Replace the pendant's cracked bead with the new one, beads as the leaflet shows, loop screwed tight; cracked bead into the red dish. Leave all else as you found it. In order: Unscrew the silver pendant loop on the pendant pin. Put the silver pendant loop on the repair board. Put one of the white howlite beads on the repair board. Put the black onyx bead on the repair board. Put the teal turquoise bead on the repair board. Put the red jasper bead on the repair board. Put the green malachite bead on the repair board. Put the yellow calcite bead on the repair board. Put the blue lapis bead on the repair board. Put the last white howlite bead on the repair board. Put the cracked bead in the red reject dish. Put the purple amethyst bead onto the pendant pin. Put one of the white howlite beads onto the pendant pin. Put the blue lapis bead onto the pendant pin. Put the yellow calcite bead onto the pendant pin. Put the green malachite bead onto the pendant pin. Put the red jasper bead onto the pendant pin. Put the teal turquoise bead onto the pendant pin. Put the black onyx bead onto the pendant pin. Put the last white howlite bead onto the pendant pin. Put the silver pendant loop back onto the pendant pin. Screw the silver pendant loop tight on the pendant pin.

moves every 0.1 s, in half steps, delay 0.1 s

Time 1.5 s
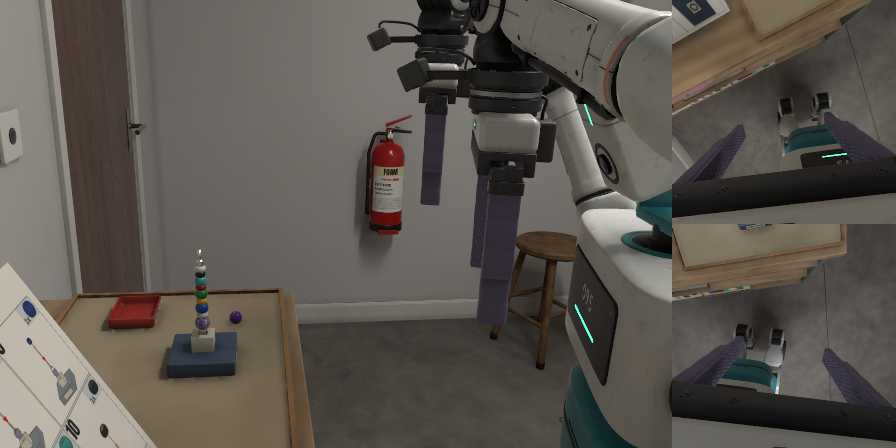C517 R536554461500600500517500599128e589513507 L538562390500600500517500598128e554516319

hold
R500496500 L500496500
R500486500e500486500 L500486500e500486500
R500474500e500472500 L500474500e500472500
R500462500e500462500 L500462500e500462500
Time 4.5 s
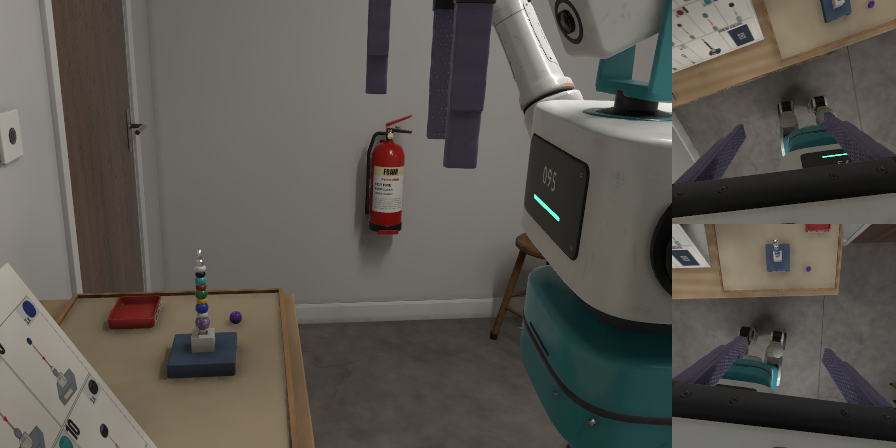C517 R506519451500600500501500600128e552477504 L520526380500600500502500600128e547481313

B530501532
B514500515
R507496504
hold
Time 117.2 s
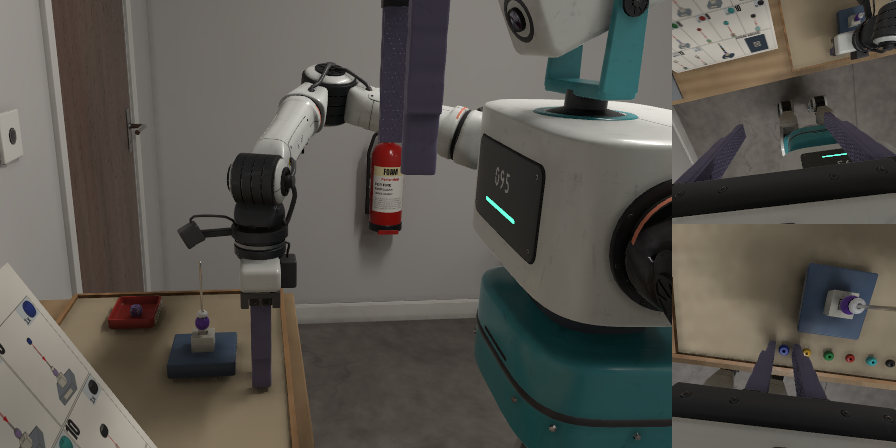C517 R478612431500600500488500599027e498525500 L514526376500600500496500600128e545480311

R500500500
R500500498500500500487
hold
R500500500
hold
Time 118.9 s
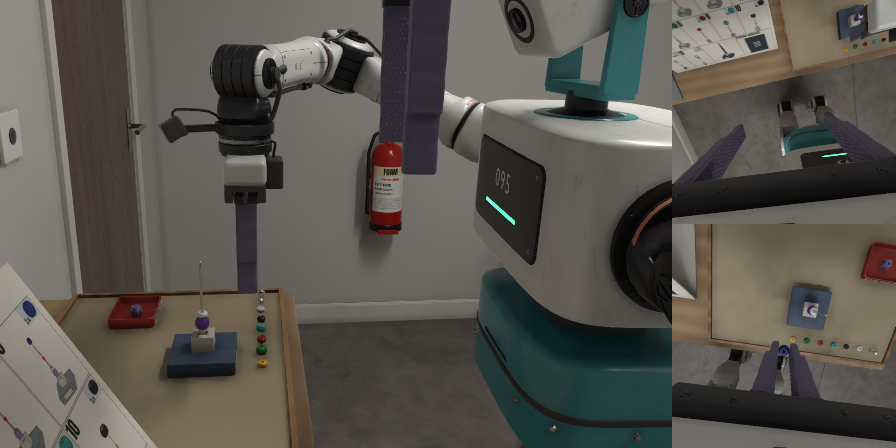C517 R471576435500600499488501599017e504511502 L515525376500600500496500600128e545480311

R424472544
R436494537
R455504525
R477506511
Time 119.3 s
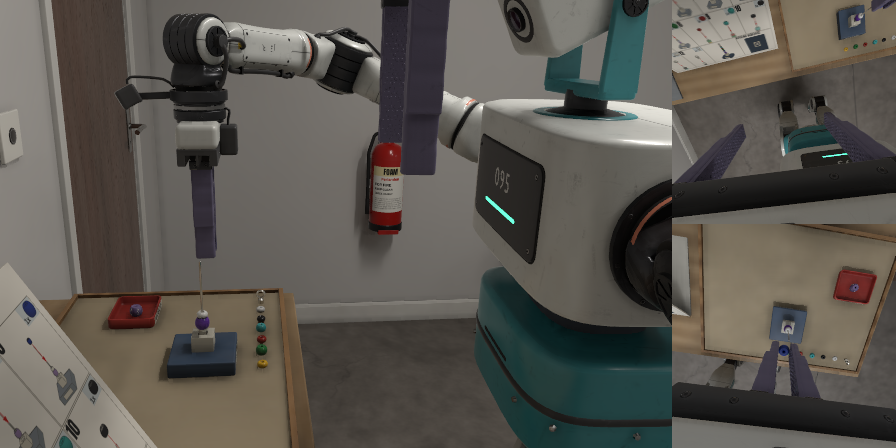C517 R457572443501600500488501599017e503513502 L514526376500600500496500600128e545480311

hold
hold
hold
R500504502
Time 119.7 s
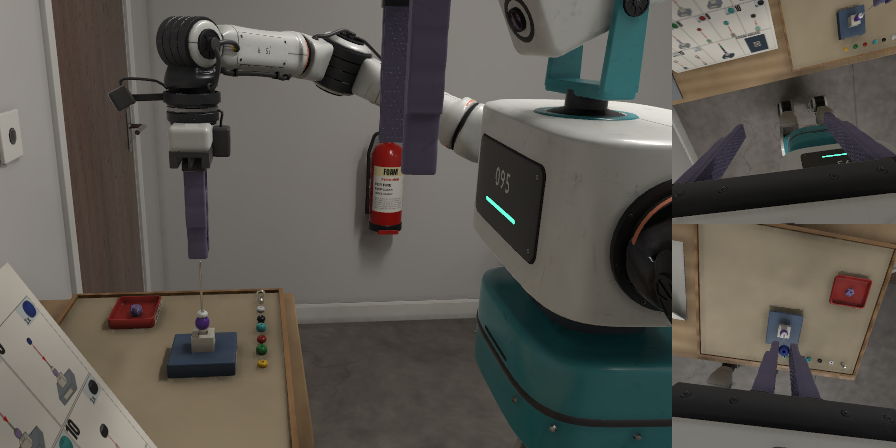C517 R457573443500600500488500599017e503513502 L515526376500600500496500600128e545480311

R500508502
R500516500
R500524498
R500544500e499512506
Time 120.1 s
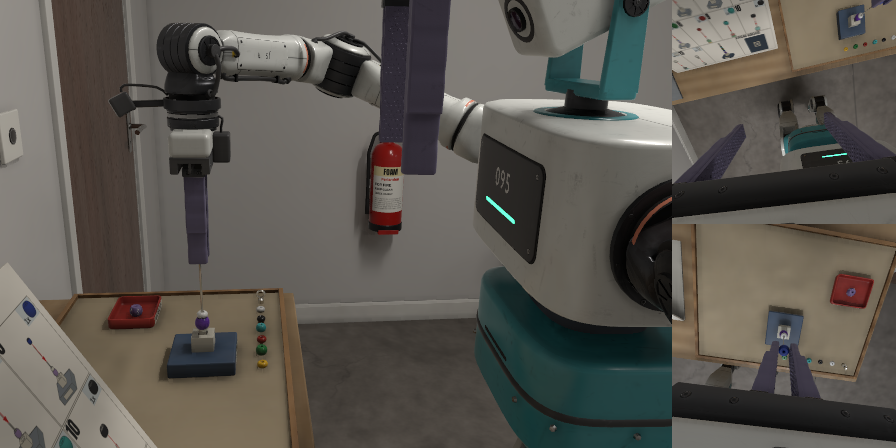C517 R457576443500600500488500599017e502514502 L515526376500600500496500600128e545480311

R500564500
R500570500
R500564500500500500510
R502542500
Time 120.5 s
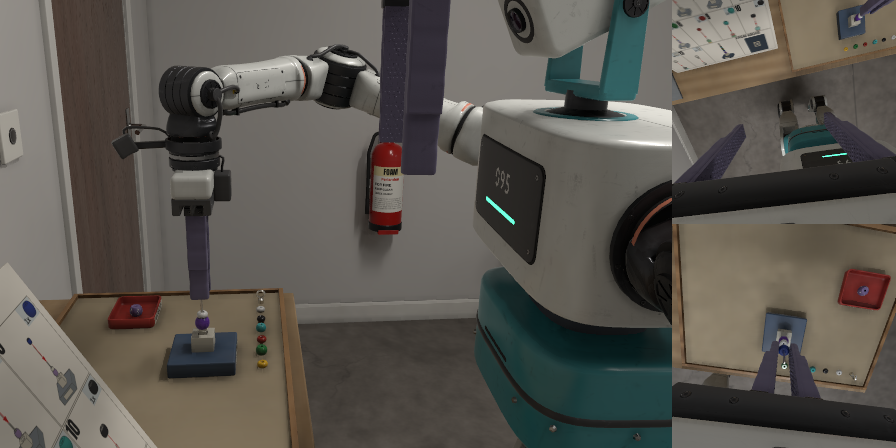C517 R456591443500600500488500599017e501520503 L514526376500600500496500600128e545481311

R502518500
hold
hold
hold
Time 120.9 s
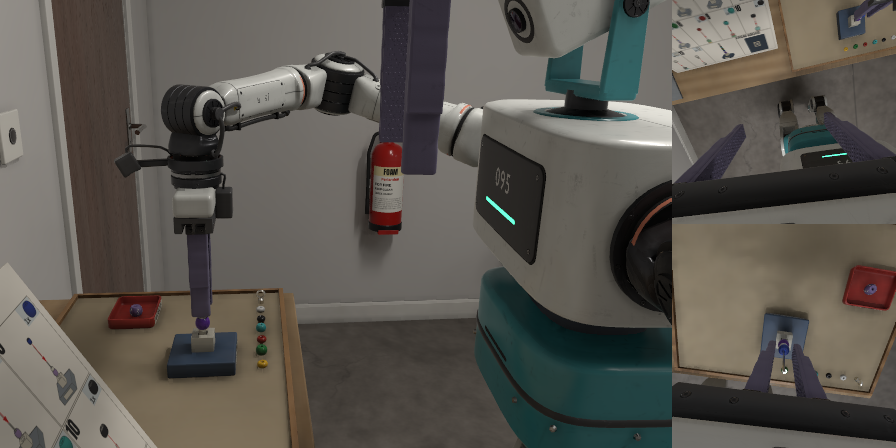C517 R457593443500600500488500599027e501521504 L515526376500600500496500600128e545480311

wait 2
R498486500
R498470500
R500448500
R502432498
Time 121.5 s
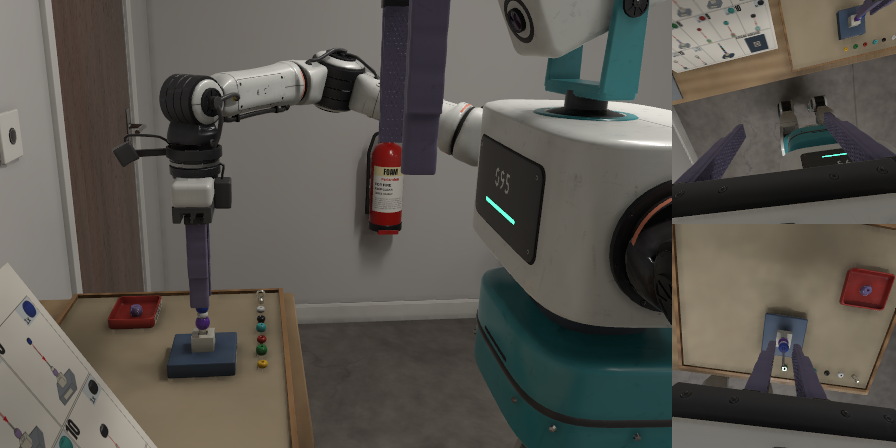C517 R456586443500600500488500599027e501518503 L514526376500600500496500600128e545480311

R502428498e510464492
R500436500
R502450500
R509468498500500500496
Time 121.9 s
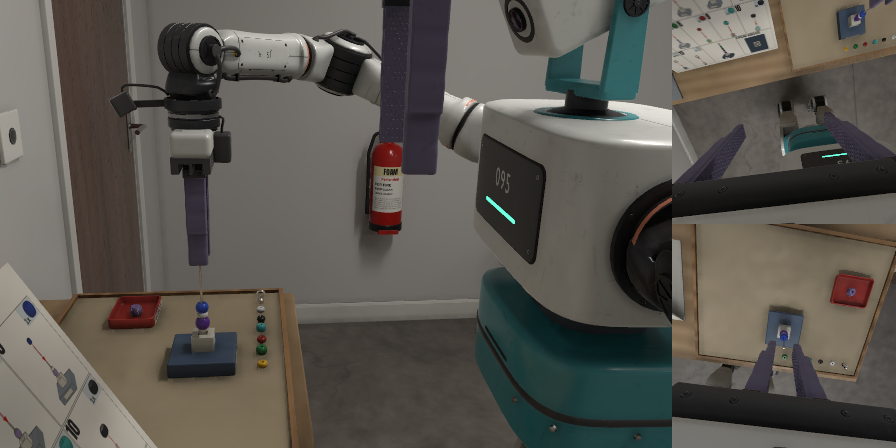C517 R457572443500600500488500599027e503512502 L515526376500600500496500600128e545480311

R534490495
R559512493
R568540491
R564566490
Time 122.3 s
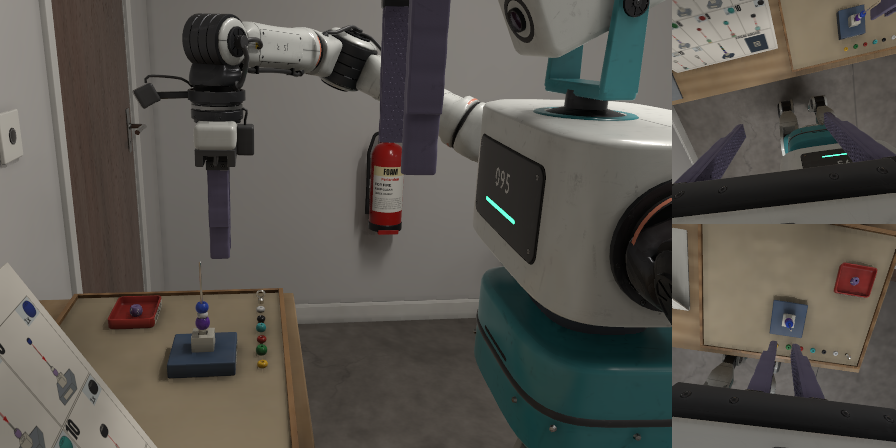C517 R468575441499600500488500599023e505512506 L515526376500600500496500600128e545480311

R551586491e500524518
R536592494e495526511
R523594497e490534506
R515592497e489538504
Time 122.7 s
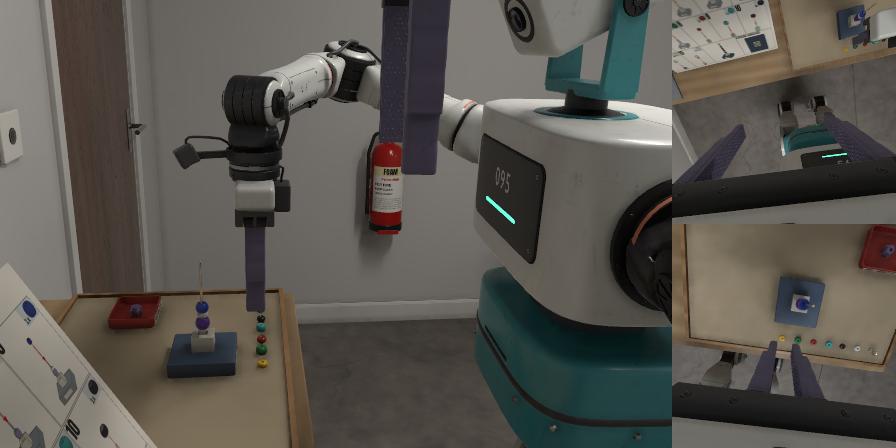C517 R476595440500600500488500599023e504518509 L515526376500600500496500600128e545480311

R509572498
R502546498
R500522500
hold
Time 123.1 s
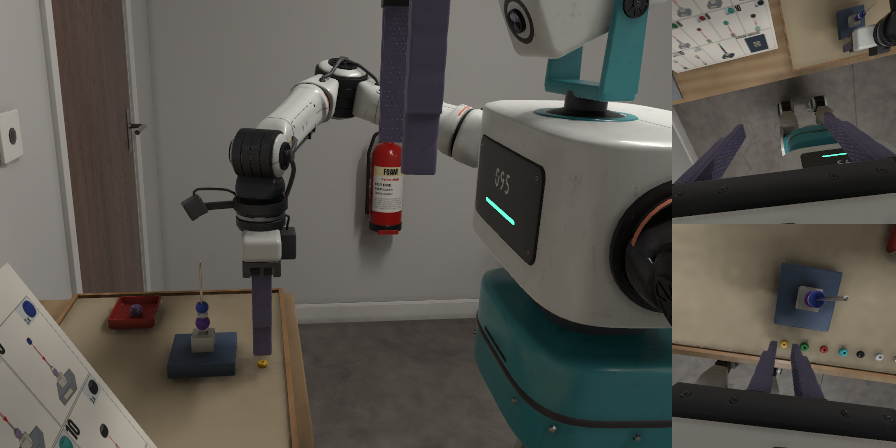C517 R478606440500600500488500599023e503523509 L515526376500600500496500600128e545481311

hold
hold
R500520500
R498536500
R498530500
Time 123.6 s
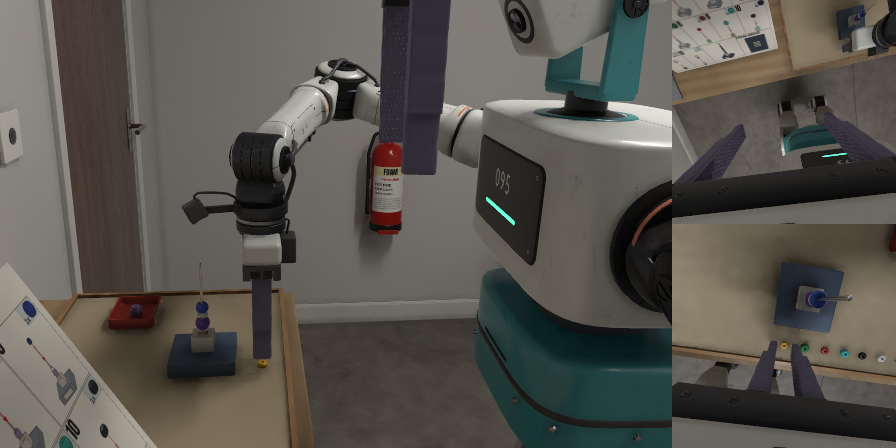C517 R478608440500600500488500599023e502525509 L515526376500600500496500600128e545481311

R500514500
hold
R500500502500502500500
R500500500500502500488
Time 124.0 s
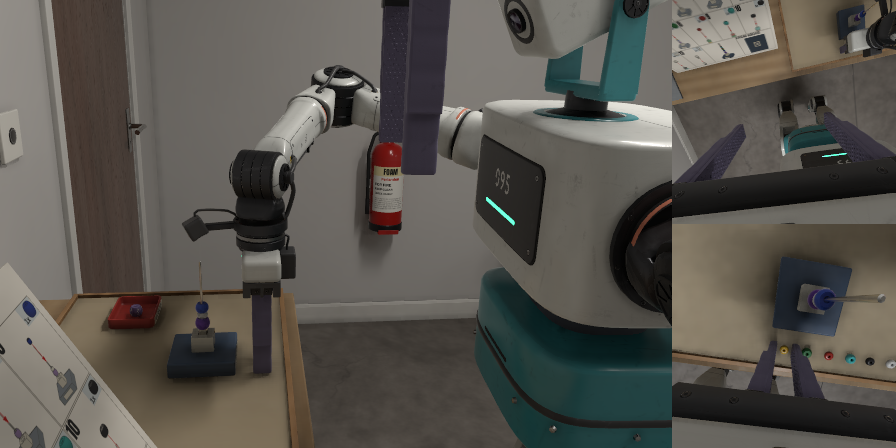C517 R477612440500600500488500599023e502527508 L515526376500600500496500600128e545481311

R500500500
hold
hold
hold
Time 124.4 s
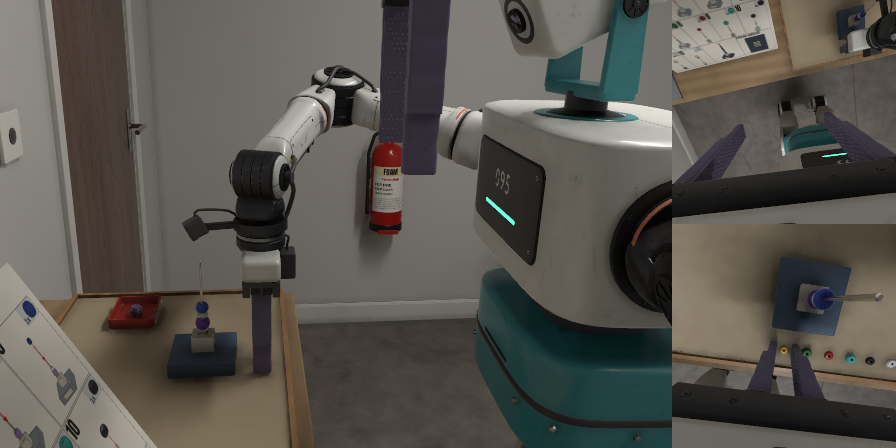C517 R477612440500600500489500599014e502527508 L515526376500600500496500600128e545481311

hold
R500496500
R500482500
R500462500
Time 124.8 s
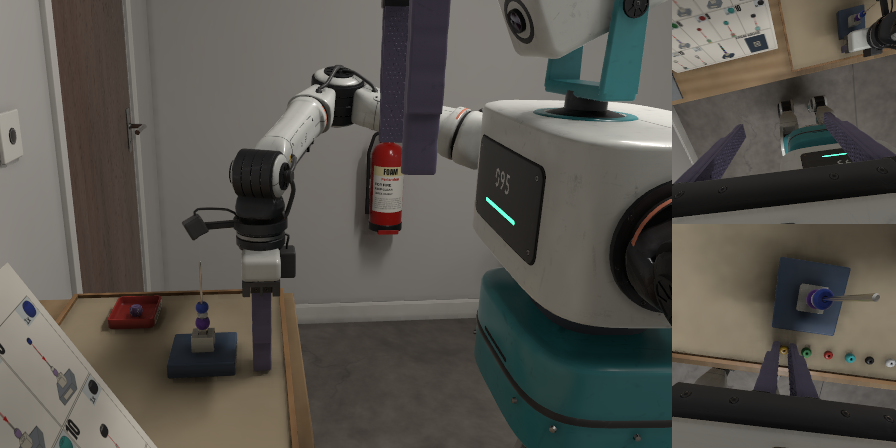C517 R477611440500600500489500599014e502526509 L514526376500600500496500600128e545481311

R498434500
R498412500e514456501
R494402501e515454499
R487402503e513458497
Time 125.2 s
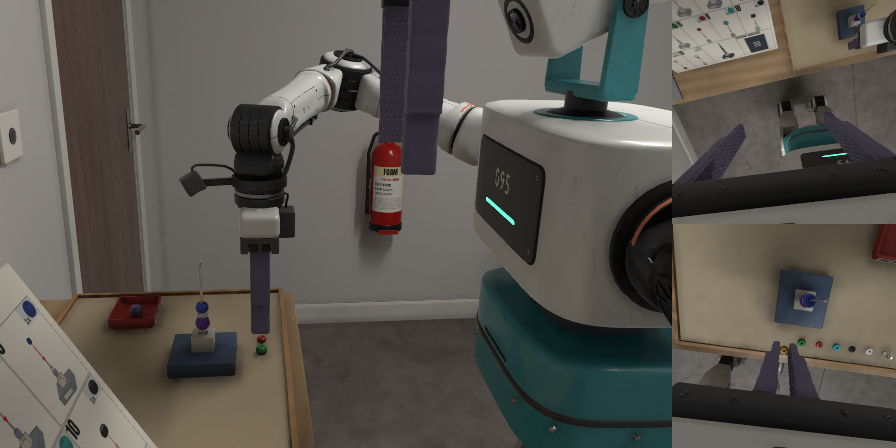C517 R477595440500600500489500599014e504520509 L515526376500600500496500600128e545481311

R474404504
R460412505
R439438508
R421466513
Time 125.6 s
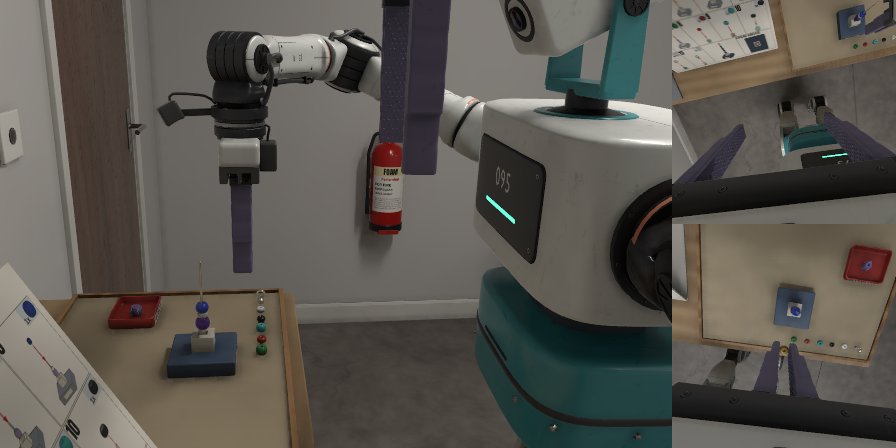C517 R468574441500600500489500599014e505512506 L515526376500600500496500600128e545480311

R432490511
R453504508
R477506503
R494504501
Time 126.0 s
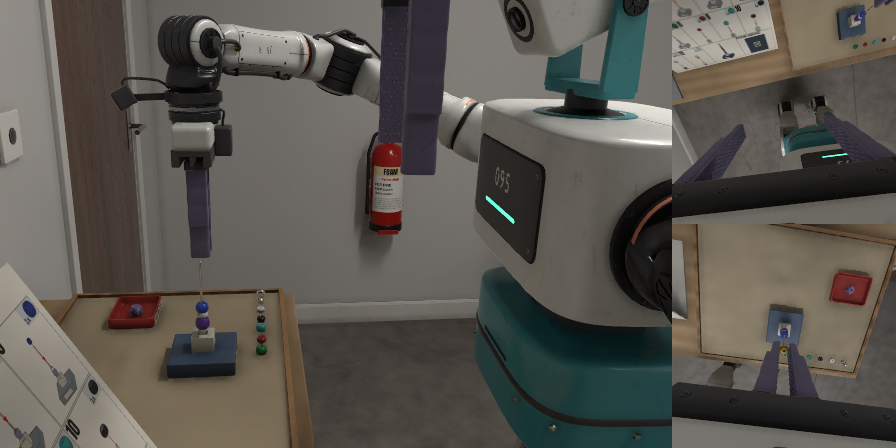C517 R457573443501600500489500599014e503513502 L514526376500600500496500600128e545480311

hold
hold
R500504500
R500508500
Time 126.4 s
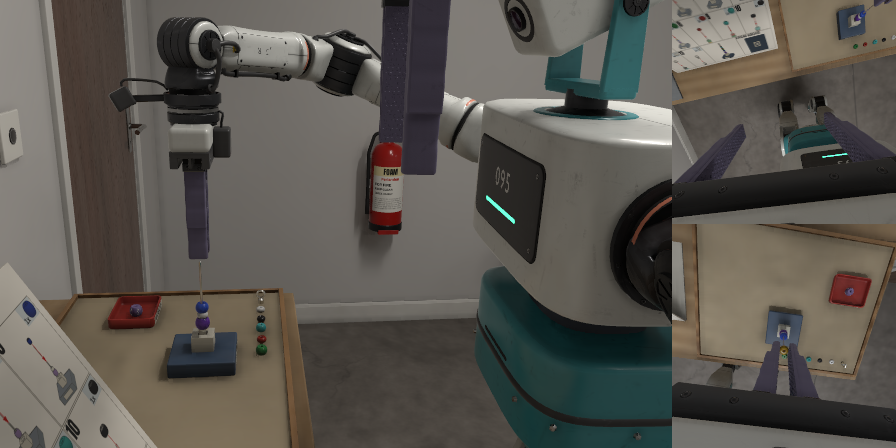C517 R457573443500600500489500599014e503513502 L515526376500600500496500600128e545480311

R500516500
R500524500e502502502
R500538500
R500550498
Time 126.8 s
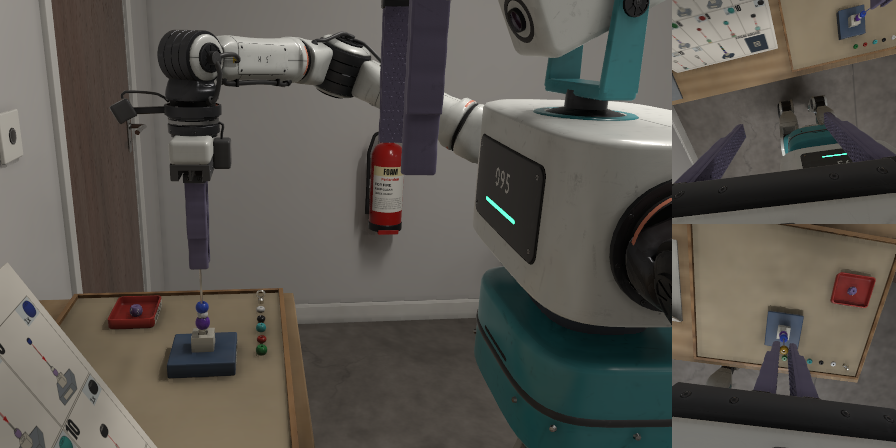C517 R457579443500600500489500599014e502515502 L515526376500600500496500600128e545481311

R500556500
R500552500500500500510
R500532500500500500509
R500514500
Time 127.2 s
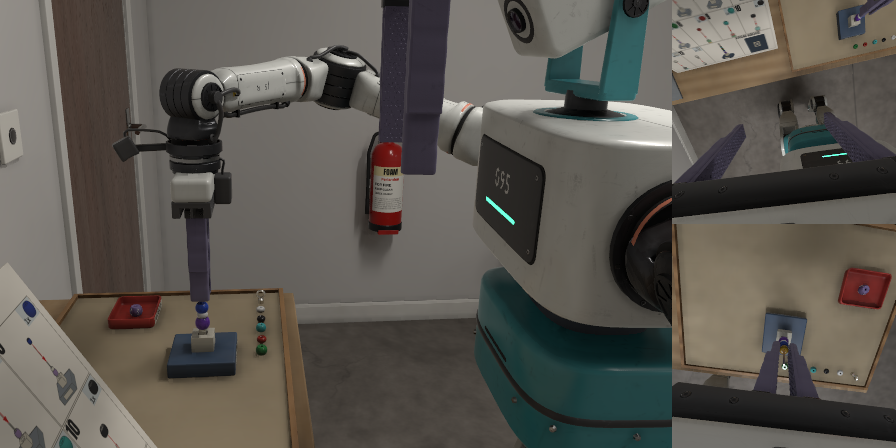C517 R457589443500600500489500599017e501519503 L514526376500600500496500600128e545481311

hold
hold
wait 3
R500476500
R500450500
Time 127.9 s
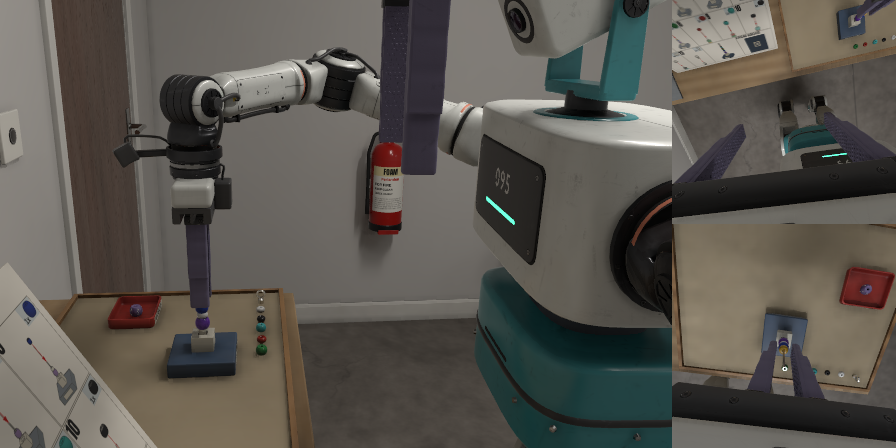C517 R457589443500600500489500599023e501519503 L514526376500600500496500600128e545481311

R500428500
R502418500
R504436501e512468494
R510464502500500500504
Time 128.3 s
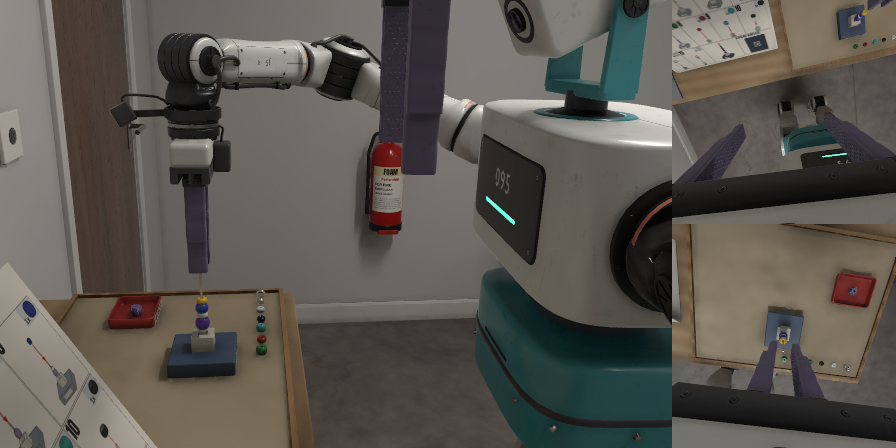C517 R457573443500600500489500599023e503512502 L515526376500600500496500600128e545481311

R533490510
R556510517
R563540521
R560568518
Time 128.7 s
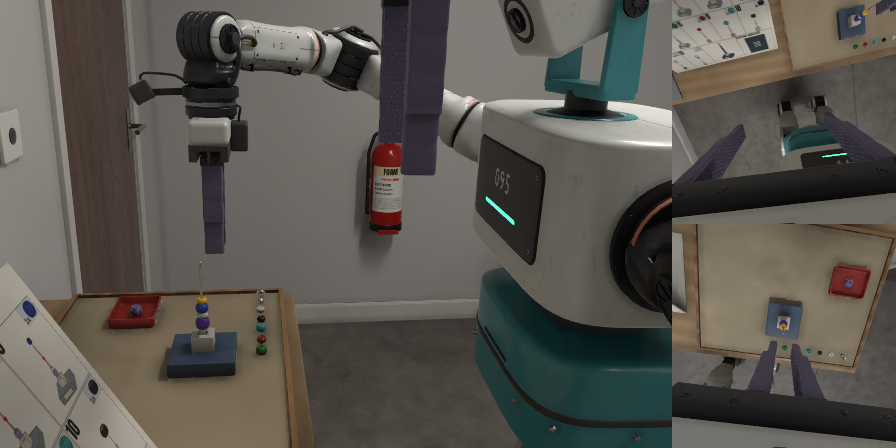C517 R466573446499600500489500599027e507513510 L515526376500600500496500600128e545481311

R546586515
R533592510e504532526
R521596505e497534514
R514592503e494534509
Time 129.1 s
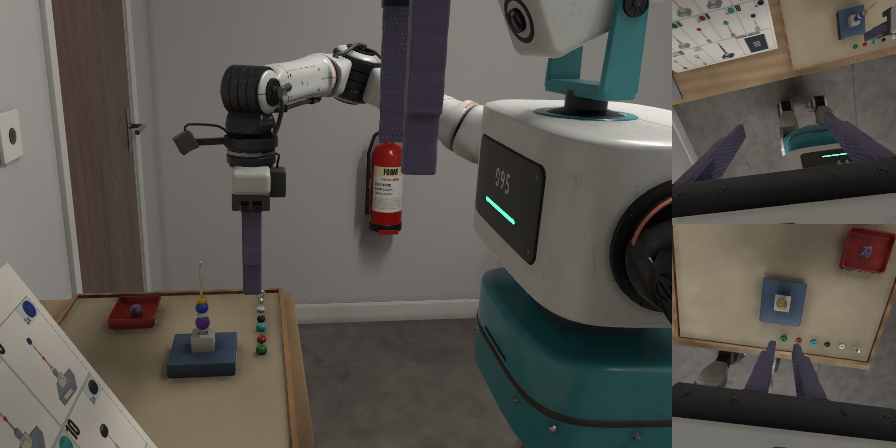C517 R475592448500600500489500599027e508520515 L515526376500600500496500600128e545480311

R506570501
R500546500
R500522500
hold
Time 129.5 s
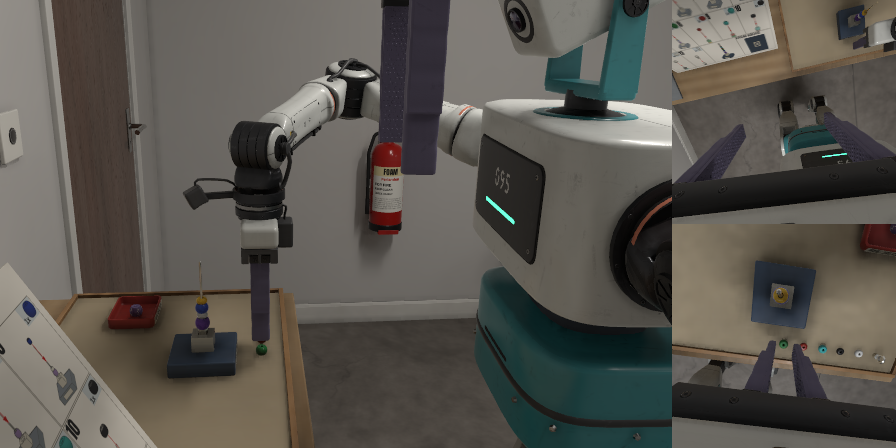C517 R476606449500600500489500599027e507525516 L514526376500600500496500600128e545480311

hold
R500500500
R500500500
R500510500
R500528500
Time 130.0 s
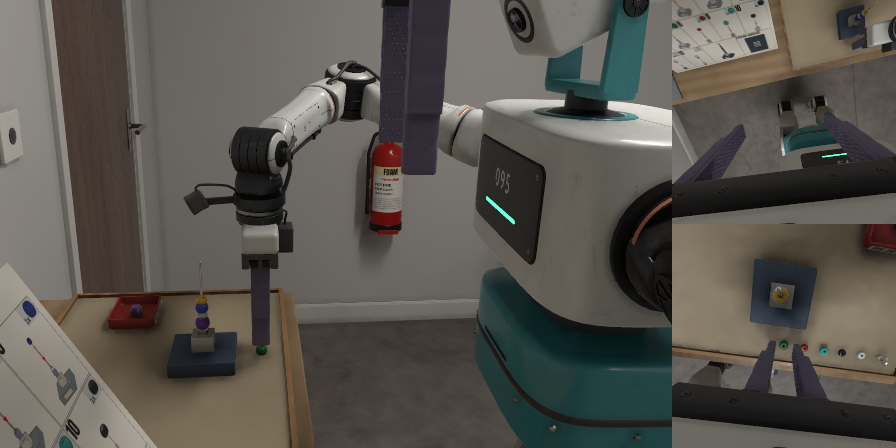C517 R476607449500600500489500599027e507525516 L515526376500600500496500600128e545480311

R500532498
R500520500
R500508500
hold
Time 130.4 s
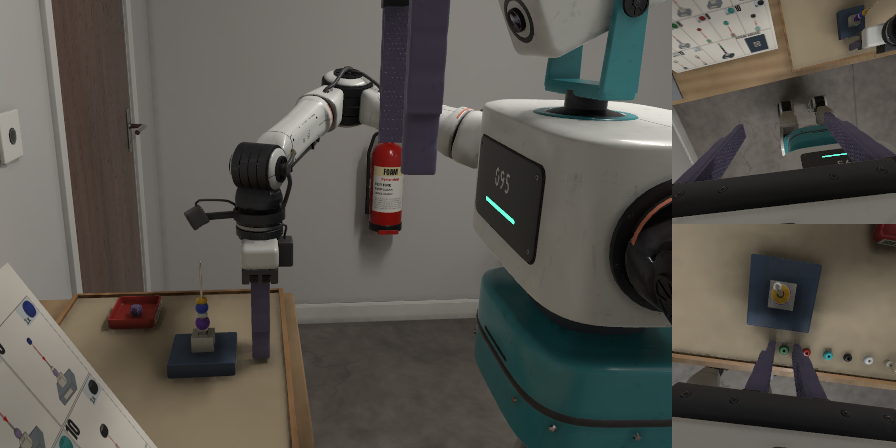C517 R476612449500600500489500599027e506528515 L514526376500600500496500600128e545480311

hold
R500500500500500500486
hold
hold
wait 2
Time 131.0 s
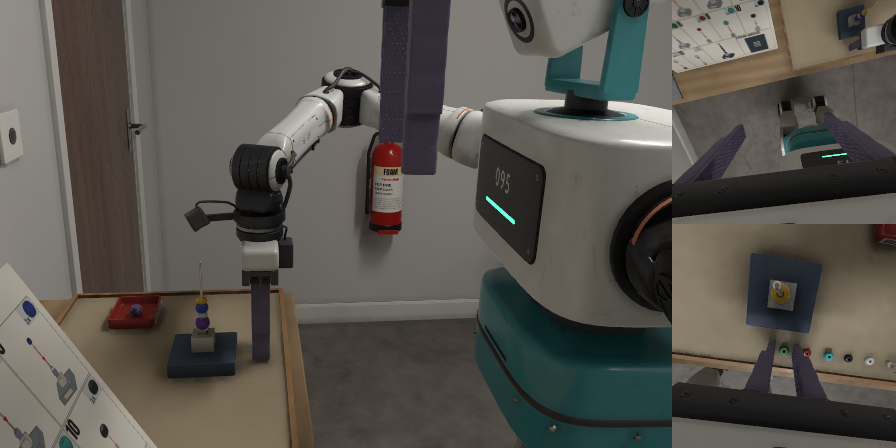C517 R476612449500600500489500599016e506528515 L515526376500600500496500600128e545480311

hold
R500498500
R500484500
R500462500
R500434500
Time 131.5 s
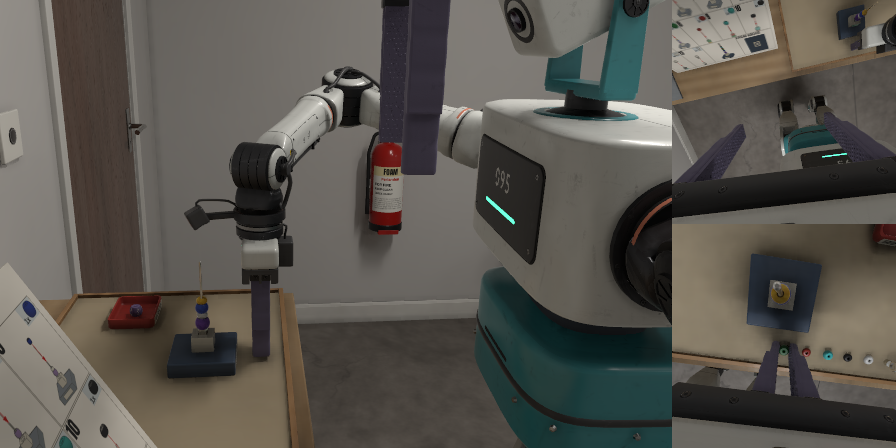C517 R476609449500600500489500599016e507526516 L514526376500600500496500600128e545480311

R498412500e514458501
R492402498e513454497
R487400495e508460492
R477404493e501462480
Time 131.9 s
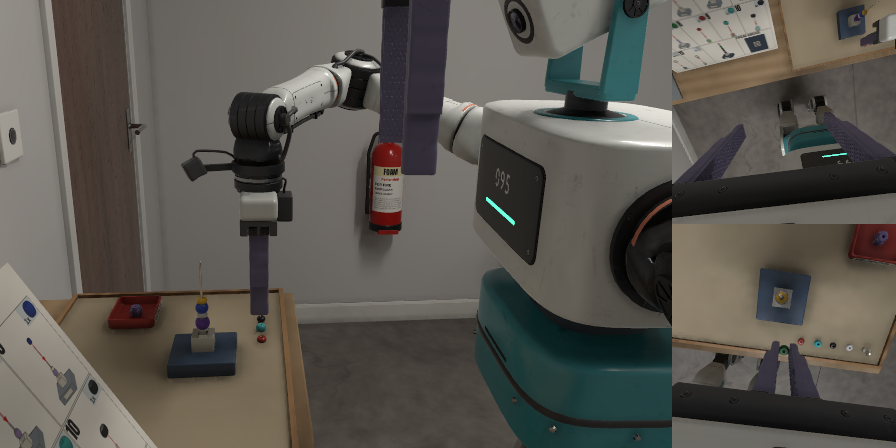C517 R475590448500600500489500599016e509517515 L515526376500600500496500600128e545480311

R463412490e495464470
R442436483
R427464479
R435490481
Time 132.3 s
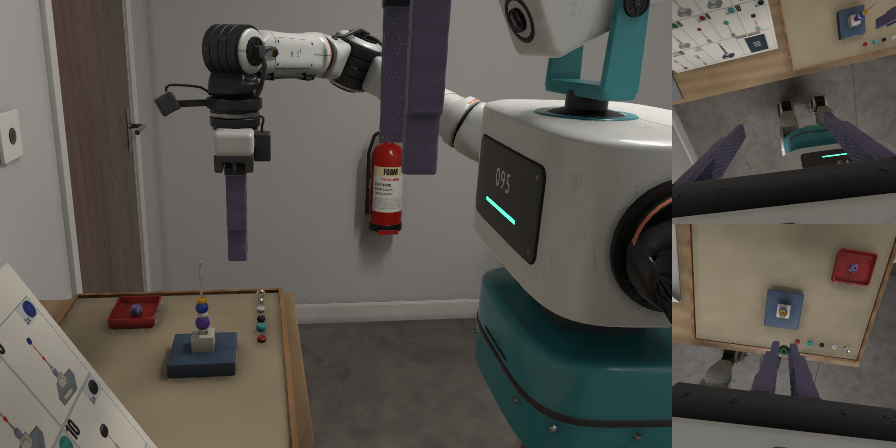C517 R465573445500600500489500599016e505512506 L515526376500600500496500600128e545480311

R456506488
R479508495
R494504499
hold
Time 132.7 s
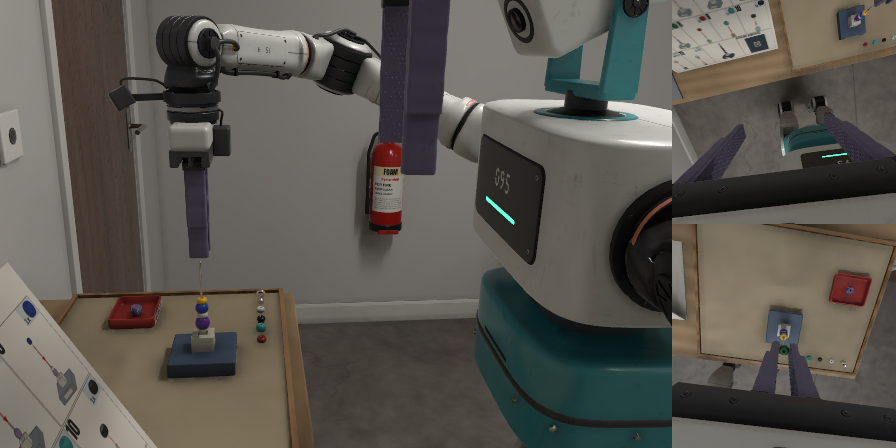C517 R457573443501600500489500599016e503513502 L514526376500600500496500600128e545480311

R500502500500500502500
hold
hold
R500502500
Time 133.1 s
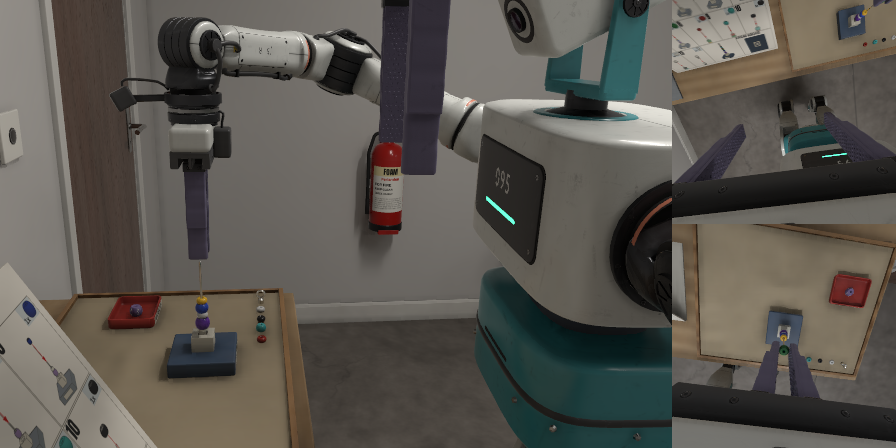C517 R457573443500600500489500599016e503513502 L515526376500600500496500600128e545480311

R498508500
R500516500
R500522500
R500532500
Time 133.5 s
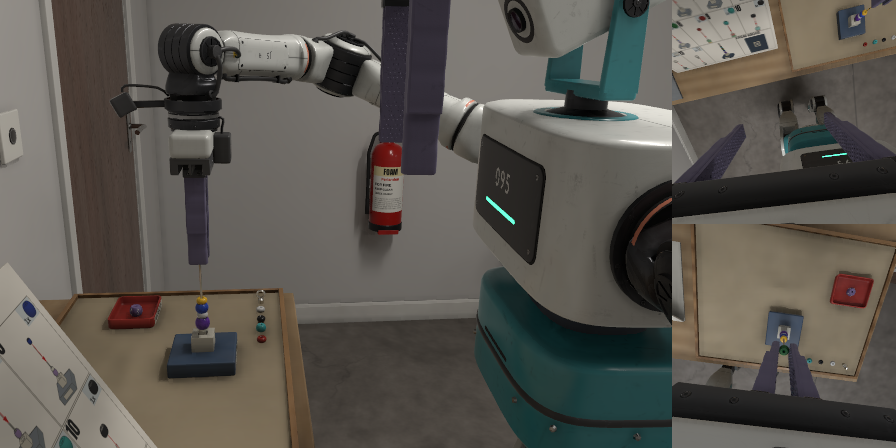C517 R457576443500600500489500599016e503514502 L515526376500600500496500600128e545480311

R500544500
R500548500
R500544500500500500511e496512501
R500528500
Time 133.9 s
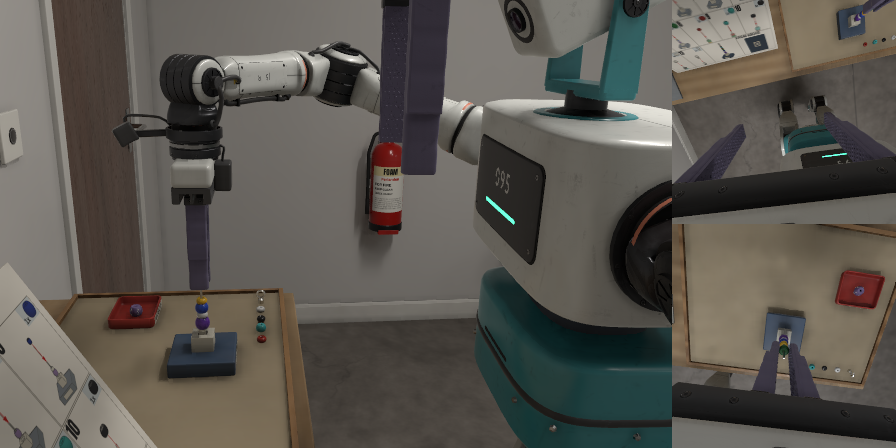C517 R456586443500600500489500599016e501518503 L514526376500600500496500600128e545480311

R500512498
hold
hold
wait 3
R500480500
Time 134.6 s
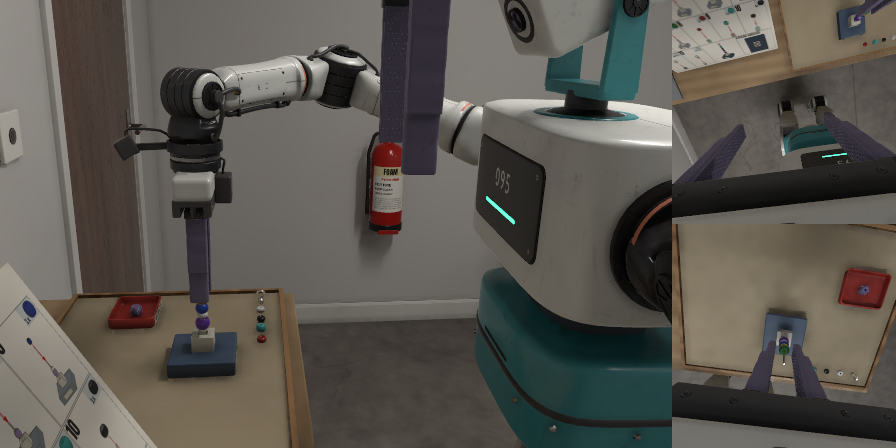C517 R457588443500600500489500599027e501518503 L515526376500600500496500600128e545480311

R500458500
R500438500
R500428500
R502440502
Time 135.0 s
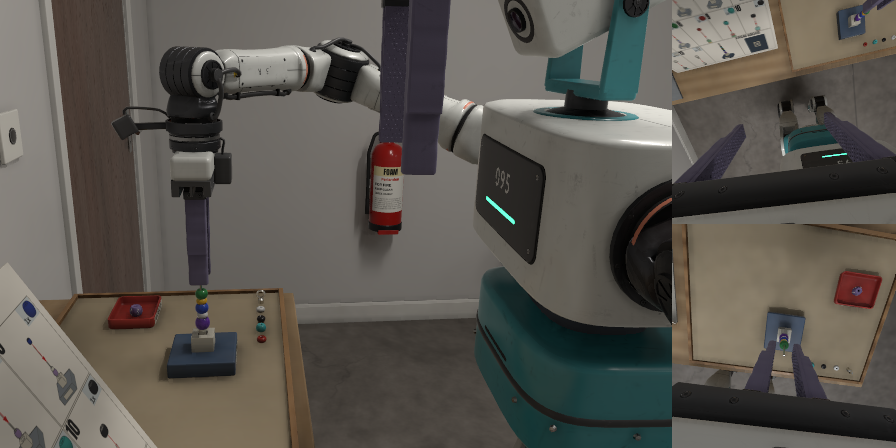C517 R456577443499600500489500599027e503514502 L515526376500600500496500600128e545480311

R507464506500500500496
R530490523
R550510540e531500554
R557538548e535512563
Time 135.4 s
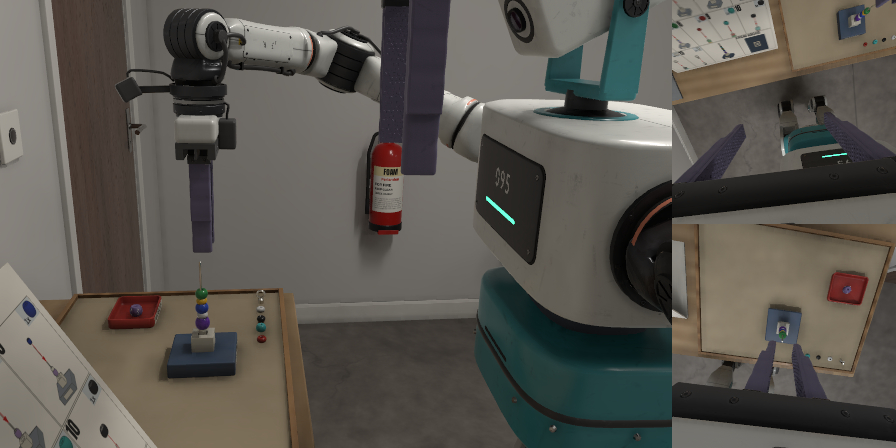C517 R461571446499600500489500599027e507512509 L514526376500600500496500600128e545480311

R555564545e531526561
R547582537e523536550
R535592528e516540539
R524596520e507540524
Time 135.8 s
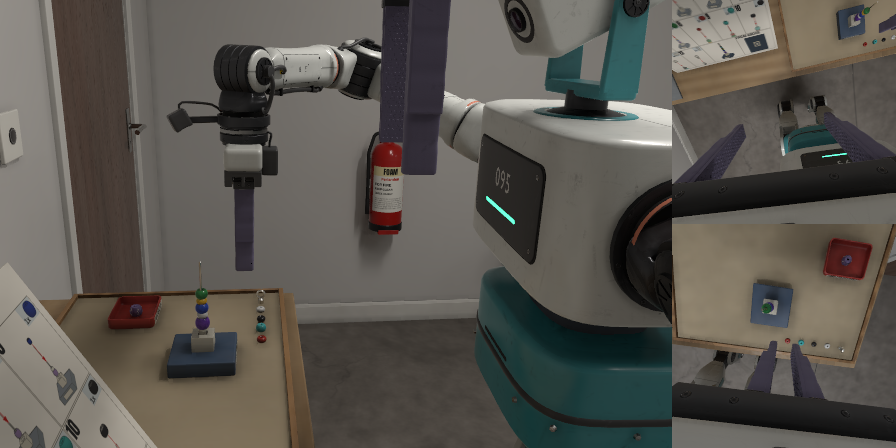C517 R472586456499600500489500599023e513519520 L515526376500600500496500600128e545481311

R516594512e499540514
R507574504e495528505
R502550500
R500524500
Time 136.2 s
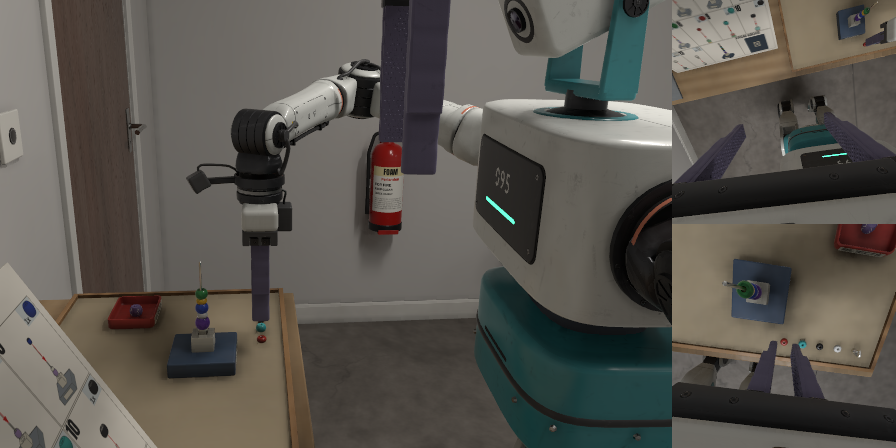C517 R475605458500600500489500599023e512526522 L514526376500600500496500600128e545480311

hold
hold
R500520500
R500536500
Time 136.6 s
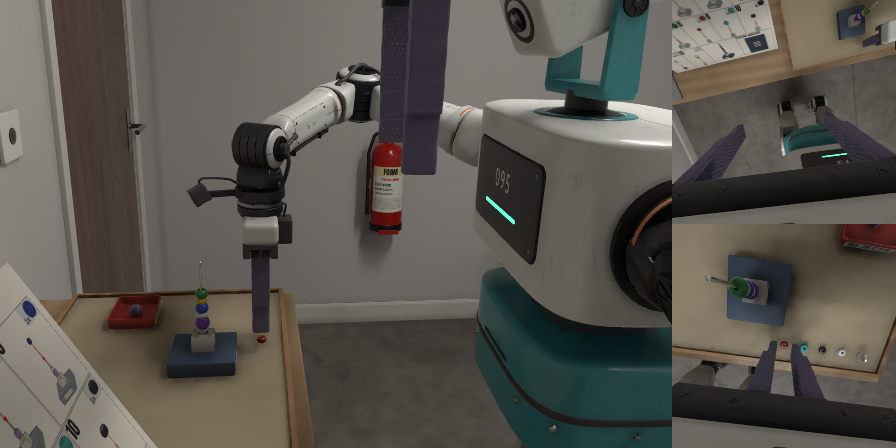C517 R475607458499600500489500599023e512527522 L515526376500600500496500600128e545480311

R500530502
R500514500
R500504500500500500500
hold
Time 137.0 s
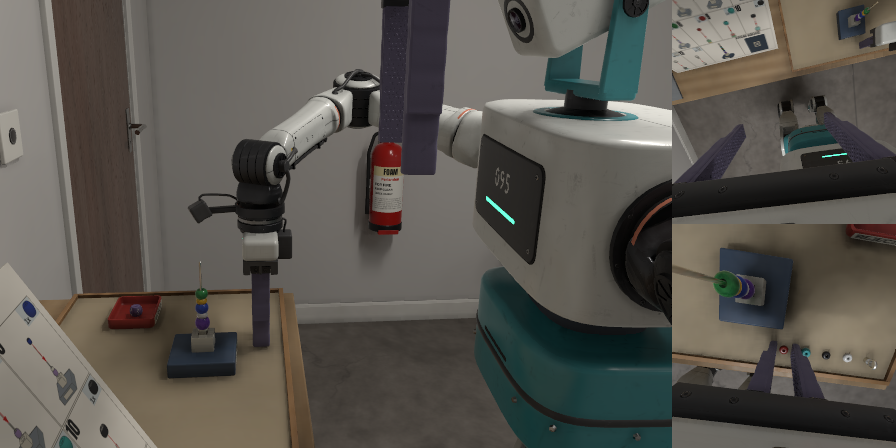C517 R475612458500600500489500599023e511529522 L514526376500600500496500600128e545480311

hold
R500498500500500500488
hold
hold
hold
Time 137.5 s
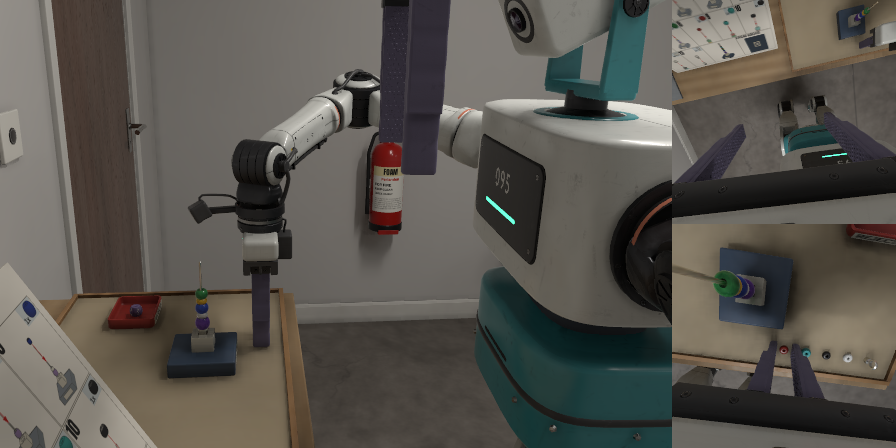C517 R475612458500600500489500599023e511529522 L515526376500600500496500600128e545480311

hold
hold
R500498500
R500482500
R500460500
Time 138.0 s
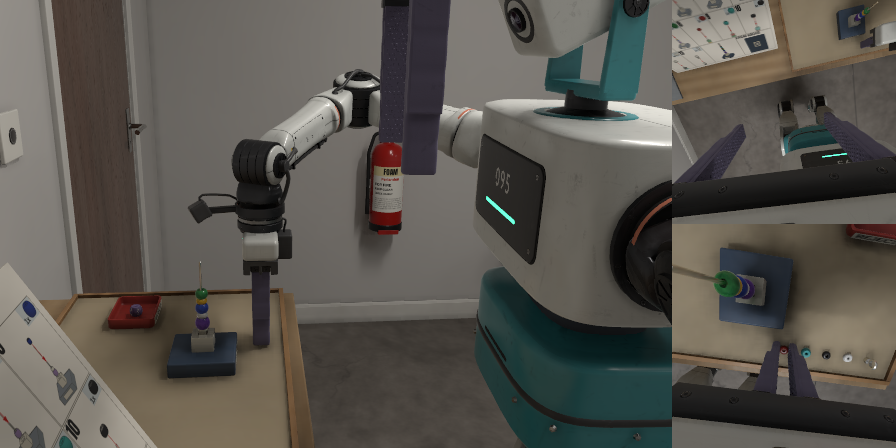C517 R475612458500600500489500599014e511528522 L514526376500600500496500600128e545480311

R500432500
R498410498e509460496
R493400494e507452489
R486398489
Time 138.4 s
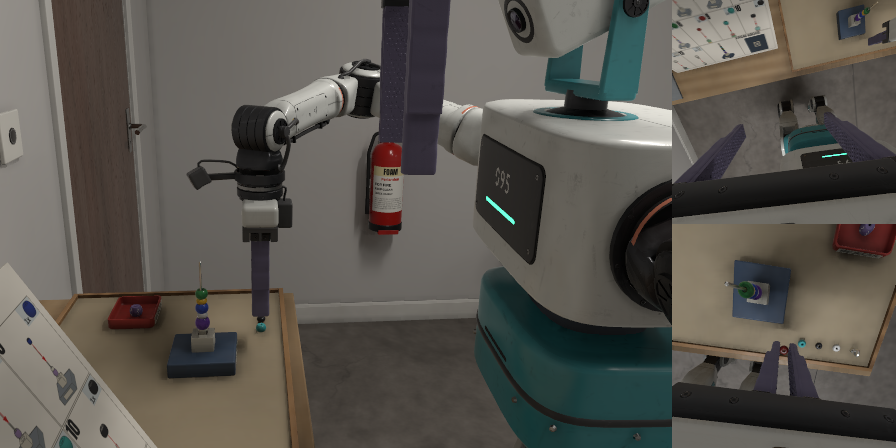C517 R475595458499600500489500599014e514520522 L515526376500600500496500600128e545480311

R474404480
R460416468
R443442454
R432470446
